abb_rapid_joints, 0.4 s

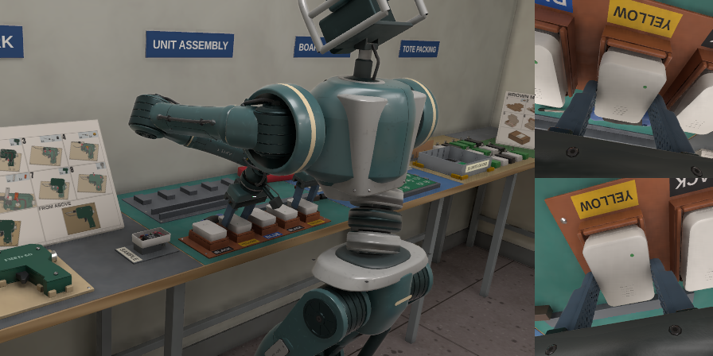R joints 84 59 -114 136 -130 71 -93, 332 -206 49, 25 0 -97, 0 100 0, 54. L joints 86 21 -118 130 -135 81 -60, 332 60 49, 41 0 -91, 0 100 0, 54. Torso joints 380. Base. Camera -705 987 618, 67 -67 -30, -68 -73 9
T_ROB_R: MoveAbsJ [83.6,58.7,-114.2,136.4,-129.7,71.2,-93.2], vmax, fine, tool0;
T_ROB_R: g_MoveTo 53.6;
T_ROB_L: MoveAbsJ [86.4,20.9,-118.3,129.9,-135.0,81.0,-60.3], vmax, fine, tool0;
T_ROB_L: g_MoveTo 53.6;
Set_torso [380.3];
Set_base [0.0,0.0,0.0];

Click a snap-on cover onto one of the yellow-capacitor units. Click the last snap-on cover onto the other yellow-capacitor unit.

T_ROB_R: MoveAbsJ [82.0,57.8,-114.8,134.2,-130.9,69.7,-93.3], vmax, fine, tool0;
T_ROB_R: g_MoveTo 44.6;
T_ROB_L: MoveAbsJ [85.1,20.9,-119.5,128.0,-136.4,79.2,-61.0], vmax, fine, tool0;
T_ROB_L: g_MoveTo 44.6;
Set_torso [378.3];
Set_base [0.1,0.0,0.0];
